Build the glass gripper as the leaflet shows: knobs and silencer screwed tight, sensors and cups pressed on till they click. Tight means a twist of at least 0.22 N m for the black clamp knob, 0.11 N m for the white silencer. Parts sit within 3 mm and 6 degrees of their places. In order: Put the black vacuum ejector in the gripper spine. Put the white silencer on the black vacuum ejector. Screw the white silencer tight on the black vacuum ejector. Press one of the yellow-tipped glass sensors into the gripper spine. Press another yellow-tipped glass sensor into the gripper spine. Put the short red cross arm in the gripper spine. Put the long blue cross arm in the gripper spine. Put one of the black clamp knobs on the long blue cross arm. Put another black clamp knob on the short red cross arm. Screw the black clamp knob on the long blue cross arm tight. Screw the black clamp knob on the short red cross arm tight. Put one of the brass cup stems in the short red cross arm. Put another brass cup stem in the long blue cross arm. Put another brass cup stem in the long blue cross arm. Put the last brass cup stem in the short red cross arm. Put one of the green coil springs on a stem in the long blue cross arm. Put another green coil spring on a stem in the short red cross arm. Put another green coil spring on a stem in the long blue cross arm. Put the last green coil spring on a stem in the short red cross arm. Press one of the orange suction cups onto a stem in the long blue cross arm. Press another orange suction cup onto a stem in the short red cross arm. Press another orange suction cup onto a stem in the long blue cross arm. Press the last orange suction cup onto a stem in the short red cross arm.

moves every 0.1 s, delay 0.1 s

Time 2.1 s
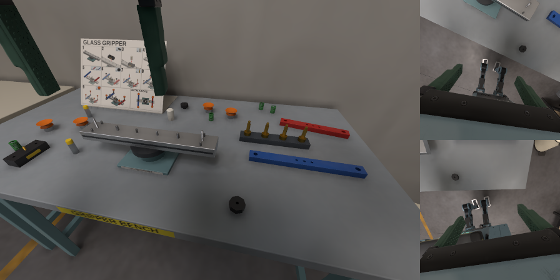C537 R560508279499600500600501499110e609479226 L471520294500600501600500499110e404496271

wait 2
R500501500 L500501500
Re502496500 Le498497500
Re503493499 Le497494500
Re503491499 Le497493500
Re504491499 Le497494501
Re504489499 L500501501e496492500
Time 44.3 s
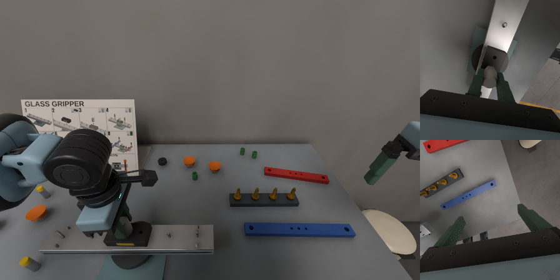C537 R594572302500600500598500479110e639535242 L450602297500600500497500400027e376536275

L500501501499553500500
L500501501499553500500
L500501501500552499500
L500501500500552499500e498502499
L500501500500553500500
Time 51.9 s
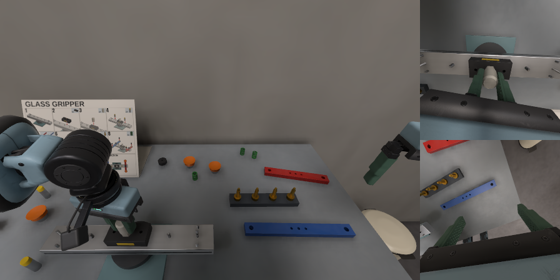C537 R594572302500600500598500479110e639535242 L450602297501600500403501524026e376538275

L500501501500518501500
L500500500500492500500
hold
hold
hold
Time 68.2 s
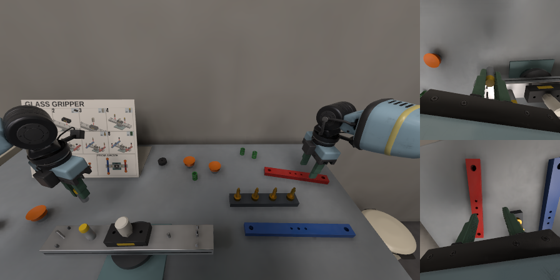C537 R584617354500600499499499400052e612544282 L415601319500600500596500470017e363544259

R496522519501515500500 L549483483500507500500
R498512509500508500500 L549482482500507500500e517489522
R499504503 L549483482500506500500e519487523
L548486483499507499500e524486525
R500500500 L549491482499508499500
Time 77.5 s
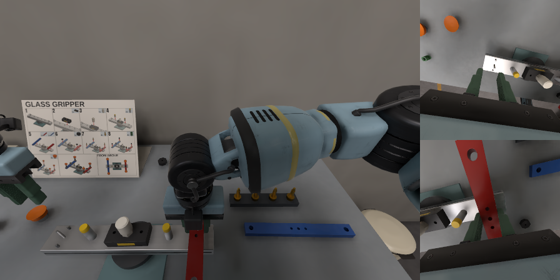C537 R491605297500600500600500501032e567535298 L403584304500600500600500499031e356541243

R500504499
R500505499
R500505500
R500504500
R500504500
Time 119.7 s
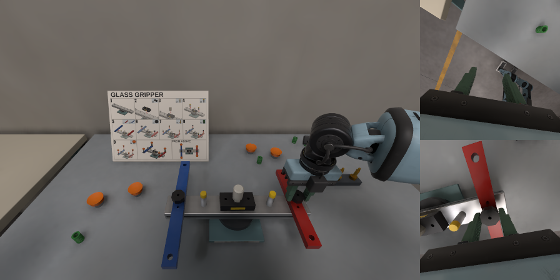C537 R559607319500600499600500499036e621541274 L382596266499600500595500530055e355550191

L549500528500505500500
L549499529500505500500
L549499529500505499500
L548500528500505499500
L548500528500505500500e514494568
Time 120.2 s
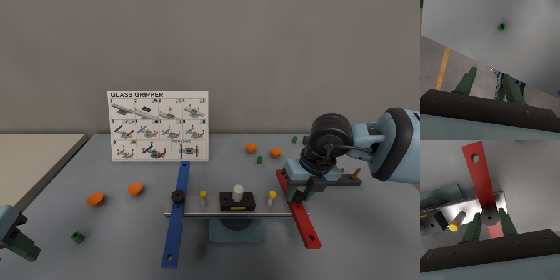C537 R559607319500600499600500499036e621541274 L409596281500600500598500522055e352547225

L549500529500505500500e519492566
L549499529500504500500e525492563
L549500528500504499500
L548500529501505499500
L548500529501505499500
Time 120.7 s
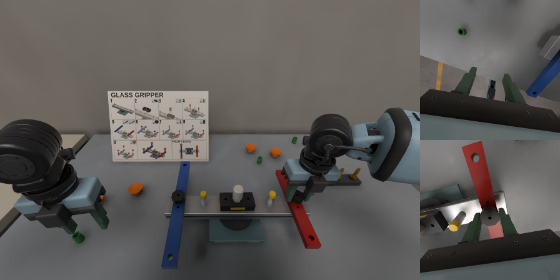C537 R559608319500600499600500499036e621542274 L436596296500600500599500513055e364545261

L549499528500505500500
L549500528500505500500e543496542
L549500528501505499500e544496536
L548500529501505499500e546498532
L547500528501504499500e545499527
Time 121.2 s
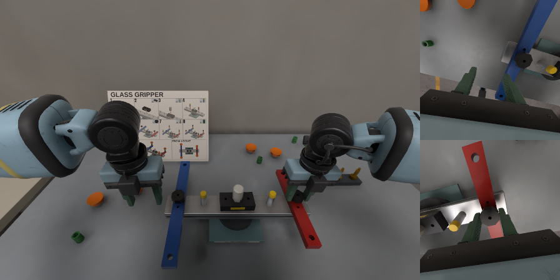C537 R559608319500600499600500499036e621542274 L463596311500600500600500504055e386543285

L537506522500503500500e537502520
L525509515500503500500
L512507508
hold
hold
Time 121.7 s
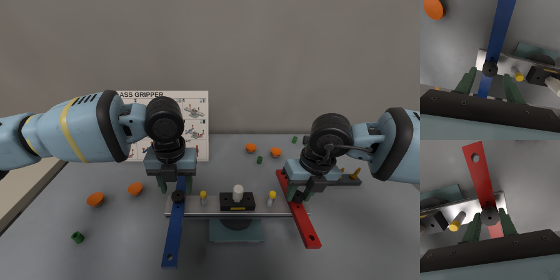C537 R559607319500600499600500499036e621541274 L477599320500600499600500499055e404544294

hold
hold
L500509500501499500500
L500518500
L500521500500499500500
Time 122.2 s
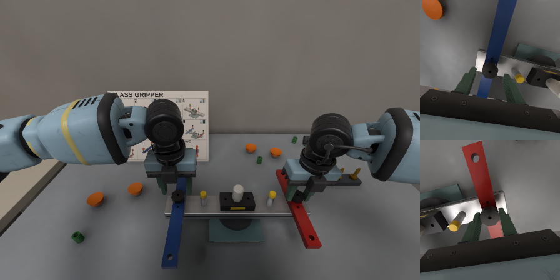C537 R559608319500600499600500499036e621541274 L477601320500600500600500500055e404545294

L500518500
L500511500
hold
hold
L500500500501500500460
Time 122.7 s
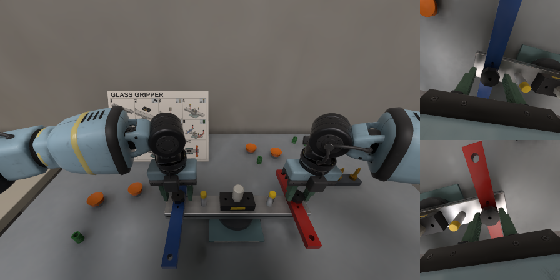C537 R559607319500600499600500499036e621541274 L477607319500600500600500501055e404549294

L500500500501500500460
L500500500500500500460
L500500500500500500463
hold
hold
R500500500500523500500 L500500500500521500500
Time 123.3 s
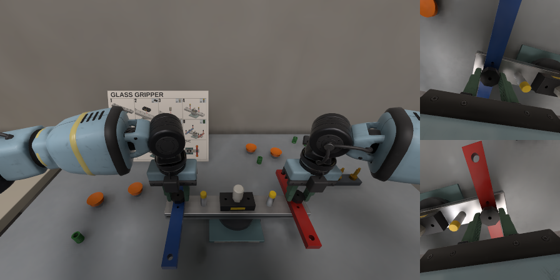C537 R559607319500600499600500499036e621541274 L477607319500600501600500501036e403549294

R500501500500547500500 L500500500500543500500e500498500
R500501500500555500500 L500501500500552500500
R500501500500556500500e500499500 L500501500500552500500
R500501500499556500500 L500501500500552500500
R501501499499556500500 L500501500500552500500e500498500
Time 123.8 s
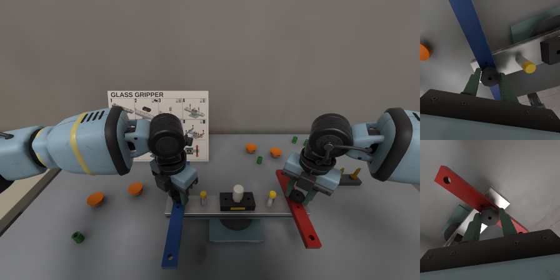C537 R558608319500600500572499431036e621542274 L478607319500600501577500436036e403549294

R501501499500556500500 L500501500500552500500
R501501499499556500500e498497501 L500501500500552500500
R501501499499556500500 L500501500500552500500
R501501499500557500500 L500501501500552500500
R501501499499557500500e500499500 L500501501500553500500e499499500
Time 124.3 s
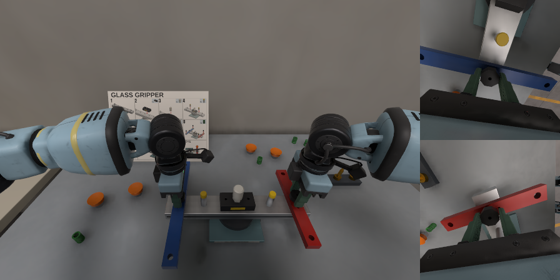C537 R558608319500600500477500403036e620541274 L478608320500600501491501400036e404549294

R501501498499556500500 L500501501500553500500
R501501498499556500500 L500501501500552500500
R500501498499556500500e500498500 L500501501500552500500e499499500
R500501498499556500500 L500501501500552500500
R500501498499556500500 L500501501500552500500
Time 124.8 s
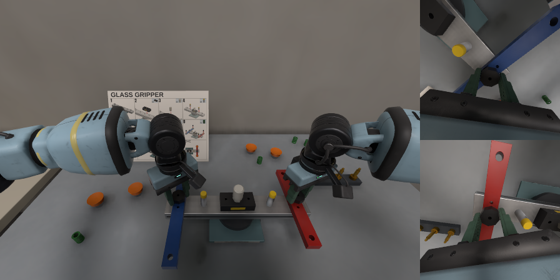C537 R559608319501600500404501471036e620540274 L478607319500600501412501452036e404548294

R500501498499556500500 L500501501500552500500e500499500
R500501498499556500500 L500501501500552500500
R500501498499556500500e499496500 L500501501500552500500
R499501498500556500500 L500501501500553499500
R499501498500556500500 L500501501500553499500
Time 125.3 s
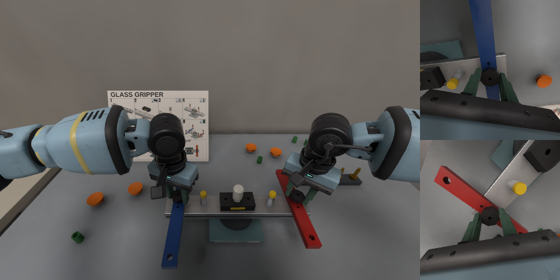C537 R559608319501600500427501568036e620540274 L477607319500600500411500545036e404548294

R499501498500556501500 L500501501500548500500e499499500
R499501498500556501500e501498499 L500501501500530500500
R499501499500553500500 L500501501500511500500
R499501499500533500500
R499501499500512500500
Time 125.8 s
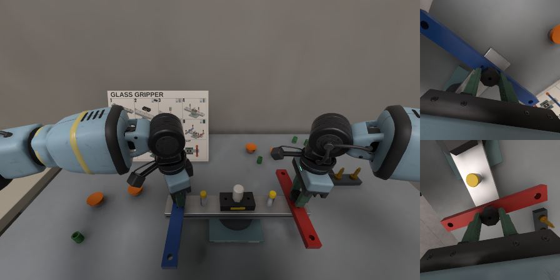C537 R559607319501600499521500598036e620538274 L477607319500600501458500591036e404548294

hold
hold
R500500500500500500500 L500500500500500500500
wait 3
R499500500500498500511 L500500500500499500511
R499501500500494500500 L500501501500494500500
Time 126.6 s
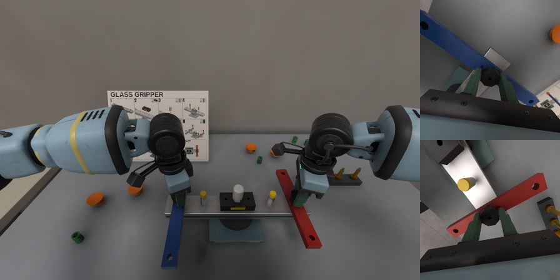C537 R559607319501600499532500595036e620539274 L477607319500600501458500591036e404548294

R499501499500476500500 L500501501500476500500
R500500500500456500500 L501500500500458500500
R500500500500447500500 L501500500500449500500e500499500
R500501500500445500500 L500500500500448500500
R500500500500445500500e500499500 L500500500500448500500
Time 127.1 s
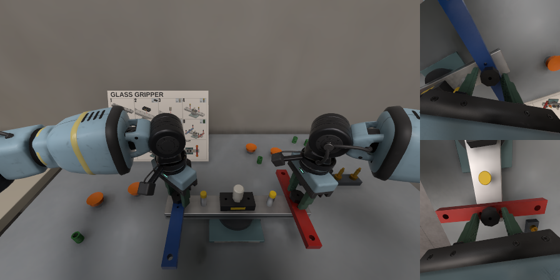C537 R559608319501600499477501597047e620540274 L478607319500600501418500557047e404548294

R500500500500445500500 L500500499500447500500
R500500500500445500500 L500500500500447500500
R500501500499445500500e500501500 L500500500500447500500e500499500
R500500500500445500500 L500500500500447500500
R500499500500445500500 L500500500500448500500
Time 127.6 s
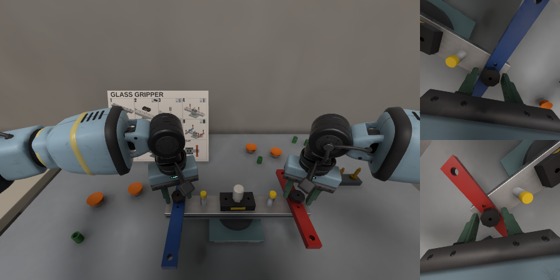C537 R559608318501600499405501531047e620540274 L478607319501600501407501463047e403548294

R500500500500446500500e501500500 L500501500500448500500e500500500
R500500500500446501500 L500500500500447500500
R500500500500445501500 L500500500499447500500
R500500500500445500500e500500500 L500500500499447500500e500500500
R500500500500445500500 L500500500500448500500
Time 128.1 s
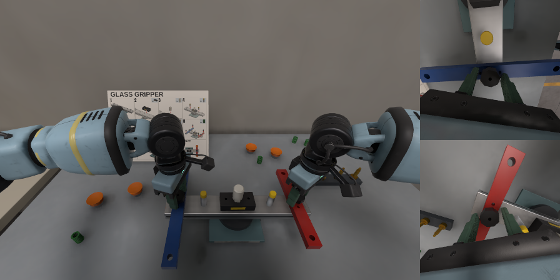C537 R559607318500600499424500435047e621541274 L478607319501600501479501402047e403549294

R500500500500445500500 L500500500500448500500
R500501500500445500500 L500500500500447500500e500500500
R500500500500445500500 L500500500500447500500
R500500500500445500500e501498499 L500500500500448500500
R500500500500445500500 L499501500499448500500
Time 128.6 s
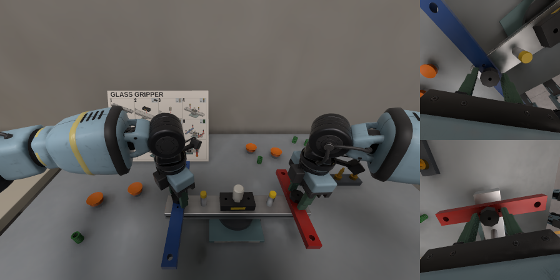C537 R558608318501600499516499401047e621542274 L478607319501600501570500428047e403549294

R500500500500446500500 L500500500499447500500e500499500
R500501500500446500500 L500500500500447500500
R500500500500445500500 L500500500500448500500
R500500500500445500500e500499500 L500501500500448500500
R500500500500445500500 L500500500500447500500
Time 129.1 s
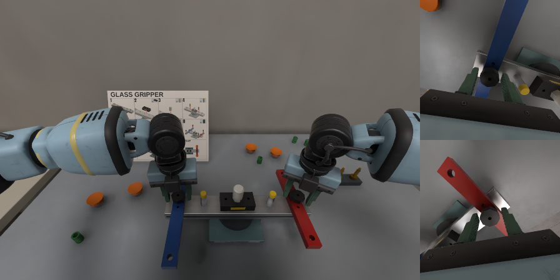C537 R558608318501600500592499462047e621542274 L477607319501600501598499518047e403549294

R500500500500449500500 L500499500500447500500e500498500
R500500500500468500500 L500500500500447500500
R500500500500488500500 L500500500500451500500
R500500500 L500501500500469500500
hold
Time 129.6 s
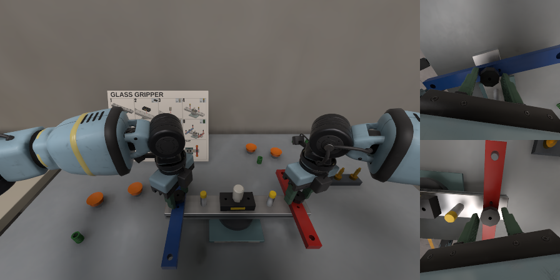C537 R558608318500600500595500530047e621542274 L477607319500600501542499591047e403550294

hold
hold
hold
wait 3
R500500500500501500460 L500500500500501500460
R500500500500506500460 L500500500500505500460
